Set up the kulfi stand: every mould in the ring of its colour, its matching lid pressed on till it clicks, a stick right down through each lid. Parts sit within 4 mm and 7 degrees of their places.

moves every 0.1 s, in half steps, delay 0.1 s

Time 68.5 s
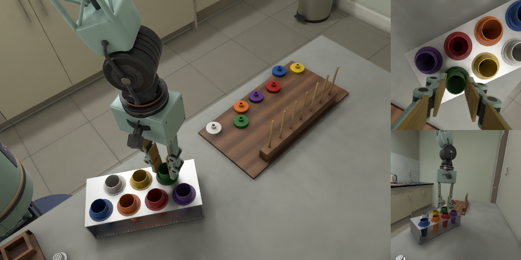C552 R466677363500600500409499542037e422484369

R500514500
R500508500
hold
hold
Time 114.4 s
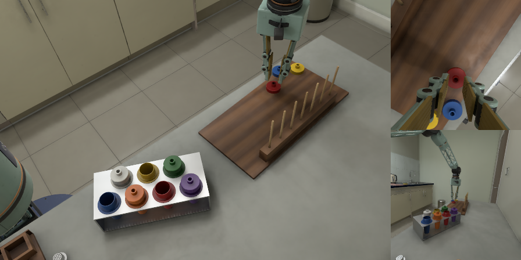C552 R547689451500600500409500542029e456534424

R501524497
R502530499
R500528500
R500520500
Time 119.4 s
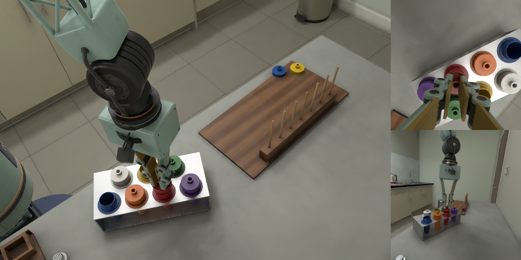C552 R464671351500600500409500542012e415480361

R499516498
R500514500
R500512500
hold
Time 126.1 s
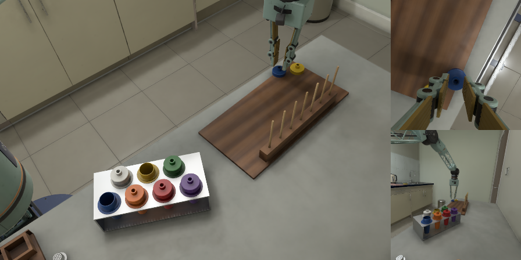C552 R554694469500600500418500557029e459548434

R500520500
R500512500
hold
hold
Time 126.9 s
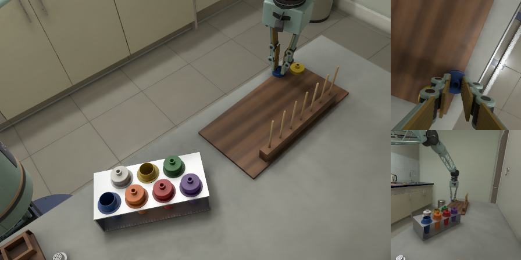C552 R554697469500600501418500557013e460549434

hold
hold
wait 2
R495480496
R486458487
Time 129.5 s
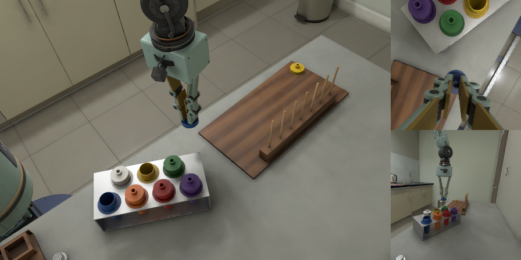C552 R479666394502600501418501557012e418481390

R422498420
R422500420
R419500419
R419502419
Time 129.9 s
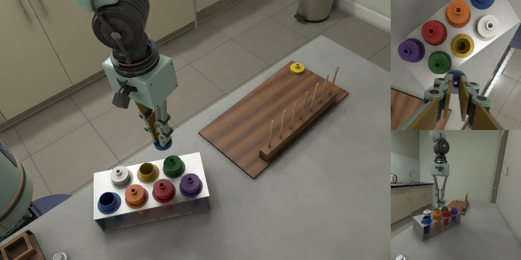C552 R460666375502600501418501557012e409474377

R419500419
R419500419
R420502421
R425504425
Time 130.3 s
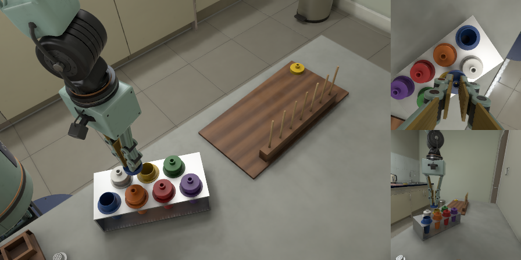C552 R445665360502600501418501557012e403471368

R439506440
R458506457
R481506478
hold
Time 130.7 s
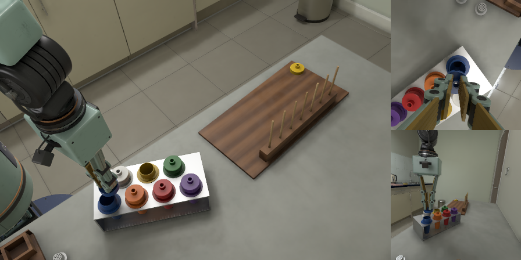C552 R433666349501600501418501557012e398469358

hold
R500500500
R499502498
R492512490
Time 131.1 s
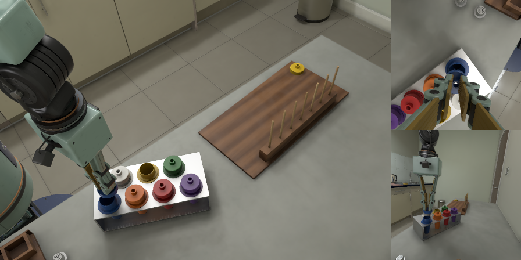C552 R433667349500600500418500557012e399469358

R489522483
R489524483
R494518489
R498516496
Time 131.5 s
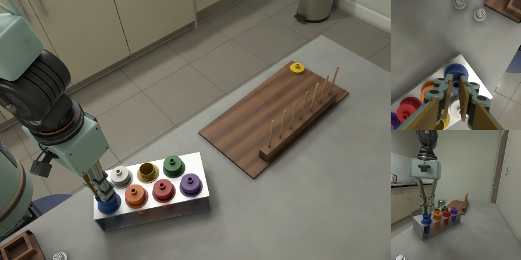C552 R431671346500600500418500557012e402472354

R499516498
R500516500
R500512500
hold
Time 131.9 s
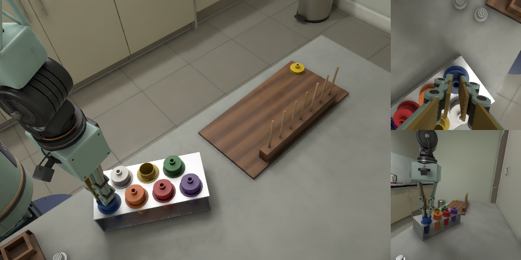C552 R431674346500600500418500557012e405474354

R500502500
hold
hold
R500502500
R500506500
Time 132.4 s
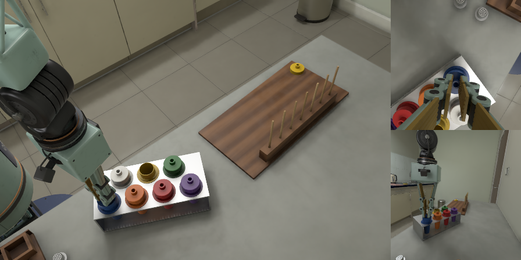C552 R431675346500600500418500557012e406475353

R500508500
R500508500500500500506
R500512500
R500512500
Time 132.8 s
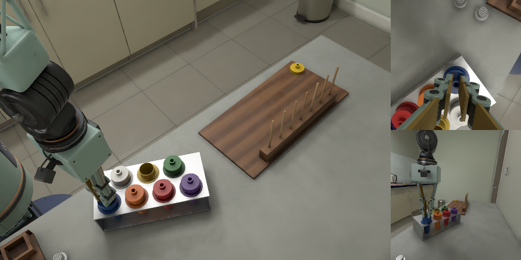C552 R431675346500600500418500557012e407475353

hold
hold
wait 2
R500500500
hold
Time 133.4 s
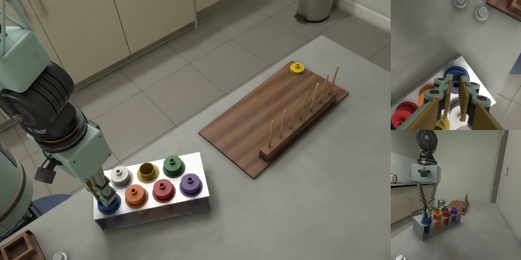C552 R431675346500600500418500557013e407475353

hold
hold
hold
R500500500500500500516
hold
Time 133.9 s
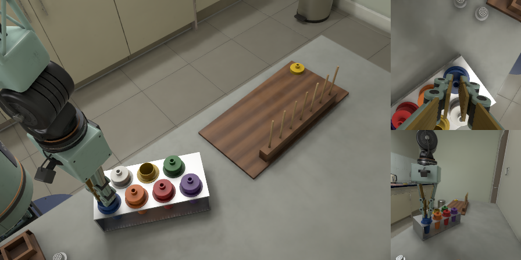C552 R431675346500600500418500557013e407475353

hold
hold
hold
hold
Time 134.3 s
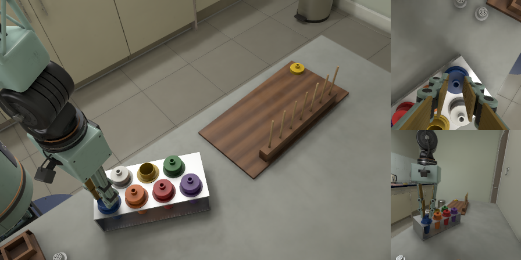C552 R431675346500600500418500557029e407475353

R500498500
R500484500
R506470506
R527462524
R553468546
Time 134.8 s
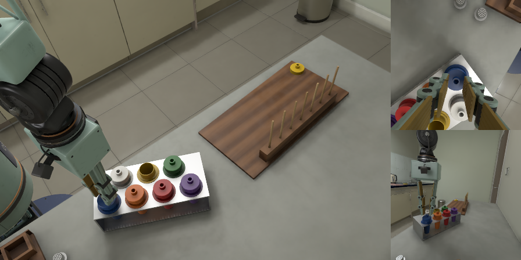C552 R433670348501600500418500557029e402472357

R571484563
R581494572
R584500575
R584502577
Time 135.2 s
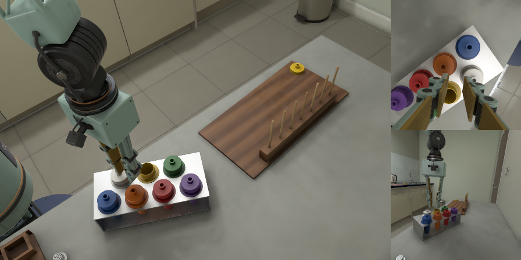C552 R449667362499600499418500557029e407473369

R584502577
R584502577
R583500576
R584502575
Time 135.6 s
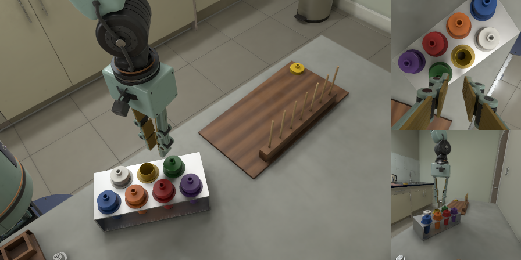C552 R467667378499600498418500557029e415478380

R585502576
R584502577
R583502576
R584502575
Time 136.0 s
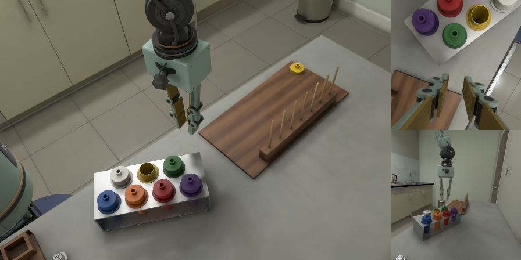C552 R484667394499600499418500557029e422484390

R585502576
R585502576
R584502575
R584504575
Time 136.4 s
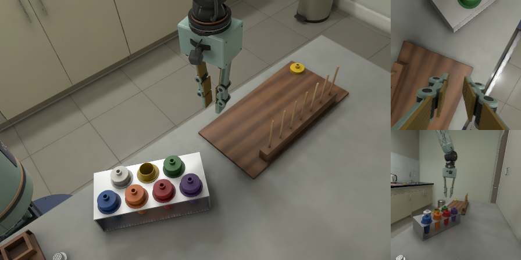C552 R502667410498600499418499557029e430492400

R585504576
R585506576
R584508575
R584510575
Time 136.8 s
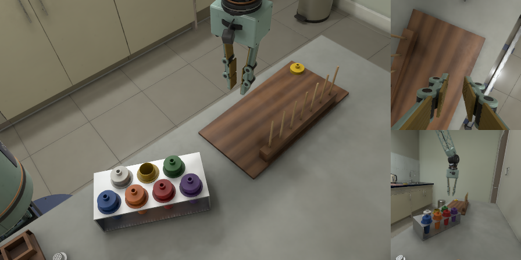C552 R520668426498600499418499557029e438502409

R584514575
R584516575
R584518575
R584520575
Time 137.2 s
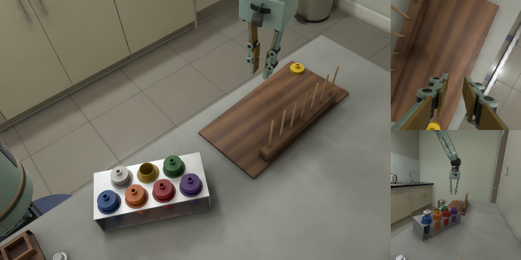C552 R538670442498600499418499557029e447516418

R584526575
R583530573
R582534571
R581540569
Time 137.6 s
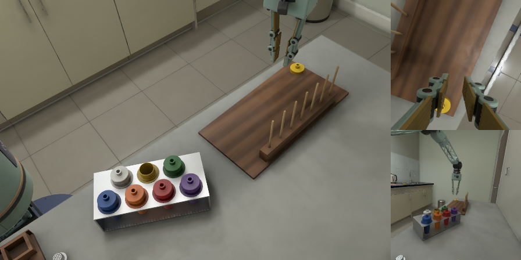C552 R553675456498600499418499557029e454531425

R578550567
R567558559
R546558538
R527548520
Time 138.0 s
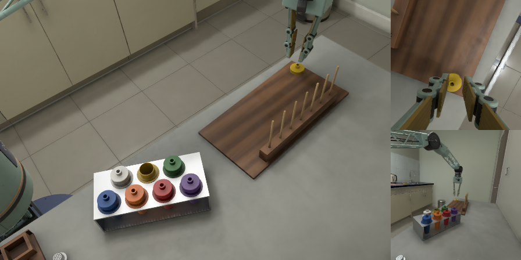C552 R568686470498600499418499557029e465562434

R510526506
R505508502
R502500499
hold
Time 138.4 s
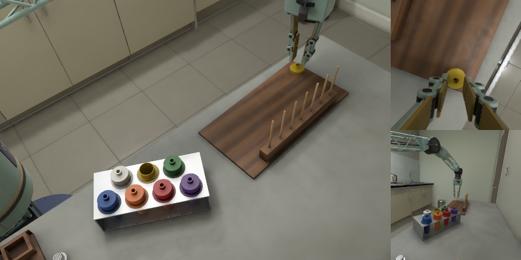C552 R569689471500600500418500557029e465564434

hold
hold
R500510500
R502522499
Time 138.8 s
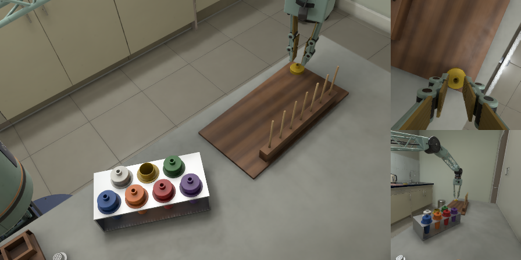C552 R569689471500600500418500557029e465564434

R502530499
R500528500
R500522500
R500514500
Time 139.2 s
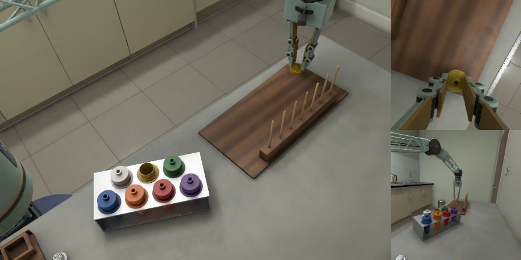C552 R570696471500600500418500557029e466568434

hold
hold
R500500500500498500480
hold
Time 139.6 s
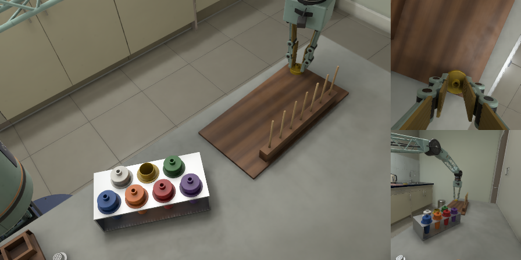C552 R570696471500600500418500557028e466568434

R500500500500500500500
hold
hold
hold
R494480494
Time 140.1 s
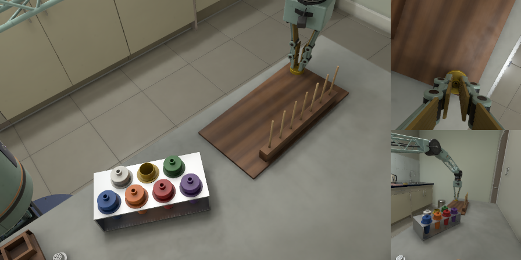C552 R570696471500600500418500557013e466568434

R486460487
R468438470
R450438455
R433440441
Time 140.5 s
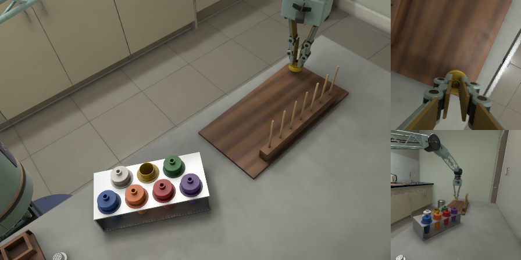C552 R565688466501600500418501557013e461550431

R426448436
R423458430
R423464430
R422470429
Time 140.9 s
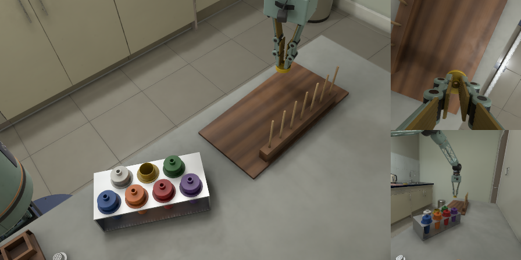C552 R551678454503600501418502557013e454530424

R420472430
R419476428
R421478427
R421482427
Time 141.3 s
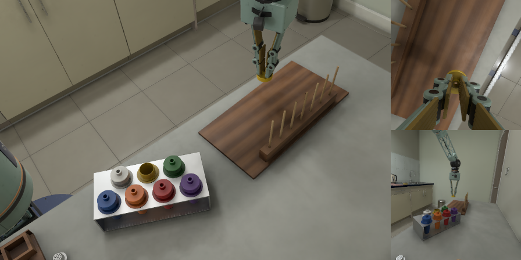C552 R532672437503600501418501557013e442508413

R419482428
R419486428
R418488426
R420490425
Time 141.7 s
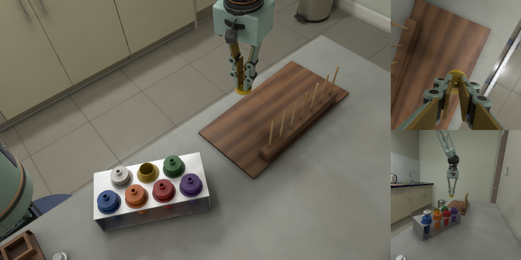C552 R517668424502600501418501557013e435499406

R421490427
R418492426
R418494426
R420496425
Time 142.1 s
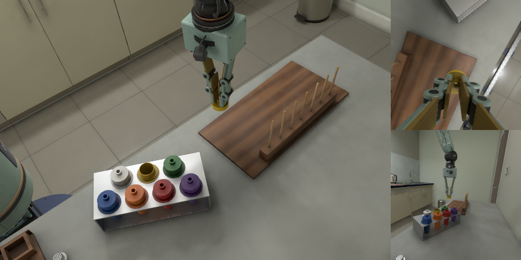C552 R497666406502600501418501557013e424486395

R421496427
R419498428
R418498426
R420500425
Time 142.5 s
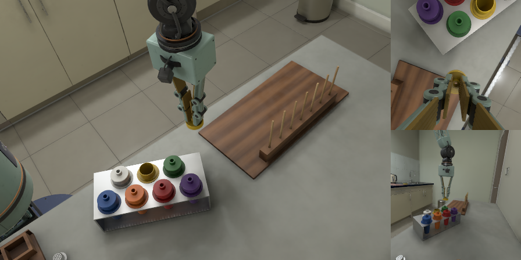C552 R480665391502600501418501557013e416479386

R420500425
R421502427
R426504431
R442506445
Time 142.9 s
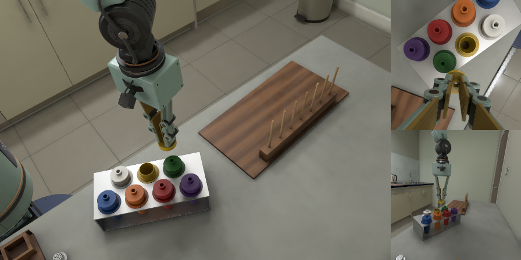C552 R463665375502600501418501557013e409474376

R462506464
R481504483
hold
R502502499
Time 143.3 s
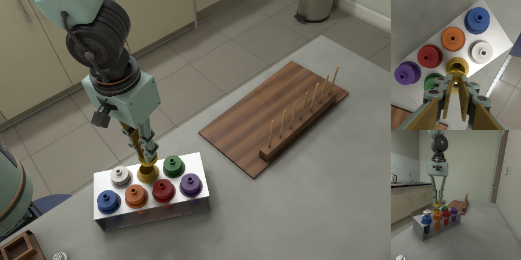C552 R455666368501600501418500557013e408473373

hold
hold
hold
R495510491
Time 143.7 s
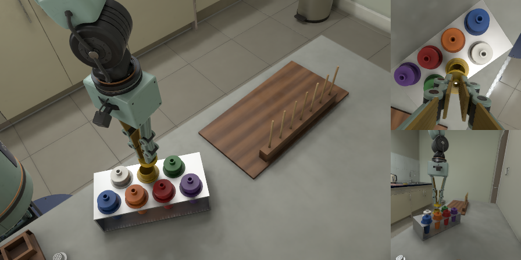C552 R455666368500600500418500557013e408473373

R490520485
R490524485
R492520490
R497518495
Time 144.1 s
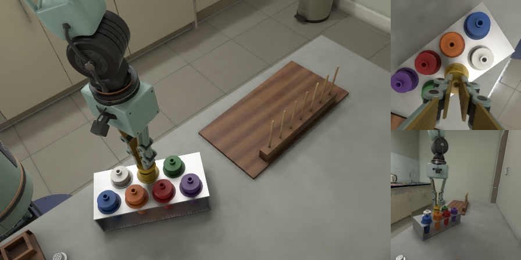C552 R453671366500600500418500557013e411476370

R499518498
R501514502
R501512502
hold
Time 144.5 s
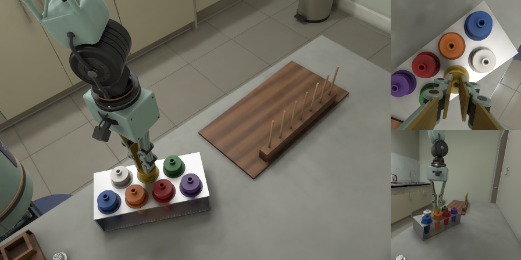C552 R453674365500600500418500557013e414478370

hold
hold
hold
R500504500
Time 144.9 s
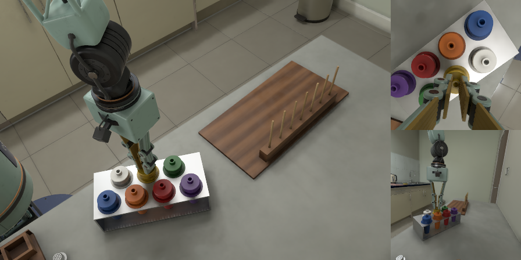C552 R453674365500600500418500557013e415478370

R500506500
R500508500
R500508500
R500510500
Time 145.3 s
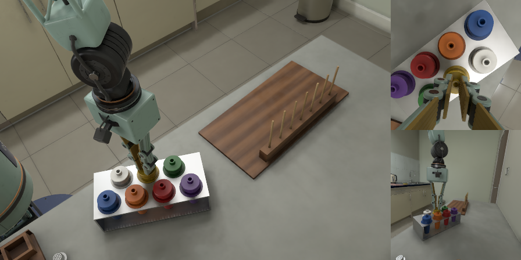C552 R453675365500600500418500557013e415479370

R500512500
hold
hold
R500516500
R500518500
R500522500
R500524500
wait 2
R500528500
R500530500
R500532500
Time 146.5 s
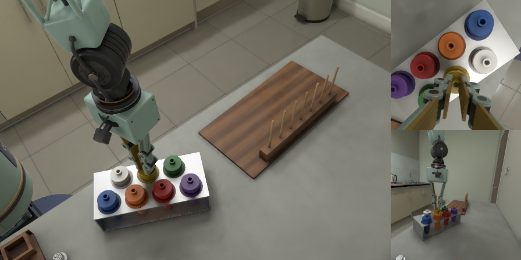C552 R453675365500600500418500557013e416479370

R500534500
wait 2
R500520500
R500508500500500500515
R500504500
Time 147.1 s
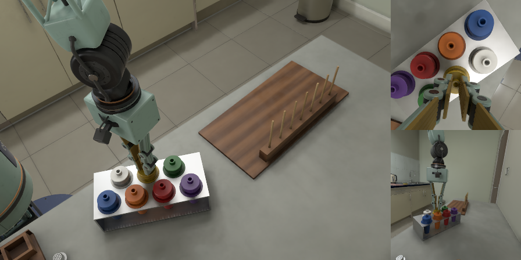C552 R453675365500600500418500557013e415479370

hold
hold
R500500500
R500484500
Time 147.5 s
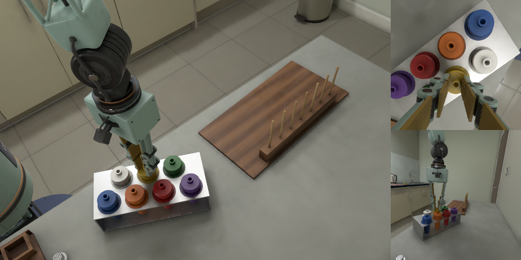C552 R453675365500600500418500557028e415479370

R503462501
R511442503
R527436508
R556446515
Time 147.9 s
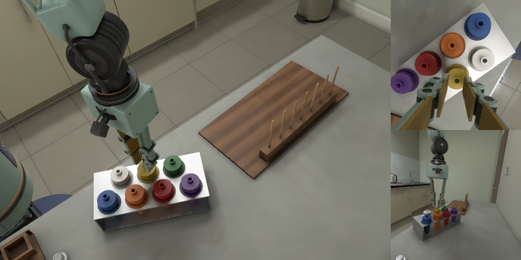C552 R455666366501600500418501557029e407473372

R582460521501500502496
R598476524
R601482527
R601486527
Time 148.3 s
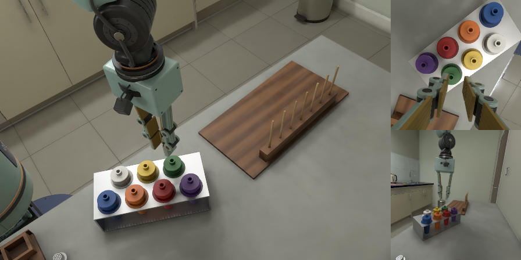C552 R472658370499600500418499557025e411475376

R601490527
R602494528
R602494528
R603496526
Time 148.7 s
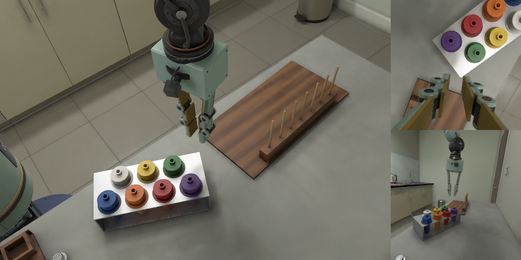C552 R494656376498600500418499557025e420482379

R601498527
R602500528
R601502527
R600506525
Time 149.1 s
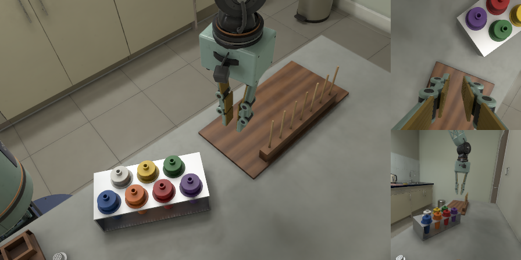C552 R515655382498600500418498557025e431492382

R593512524
R572516520
R547516511
R523510504
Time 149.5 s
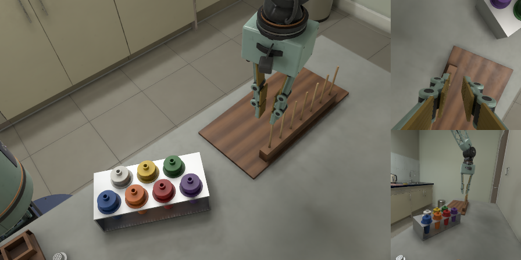C552 R532657387498600500418498557025e441502385

R507504501
hold
hold
R500514500
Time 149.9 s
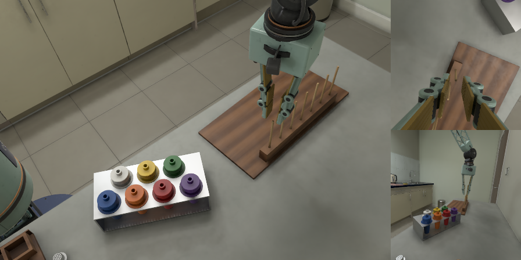C552 R534658387500600500418500557025e441502385

R497530499
R497548499
R499554498
R500546500
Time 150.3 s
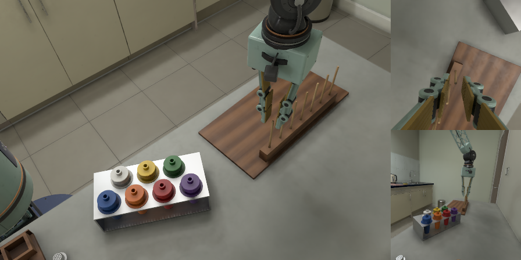C552 R534665387500600500418500557025e444506385

R500528500
R498512501499500498500
hold
R500500500
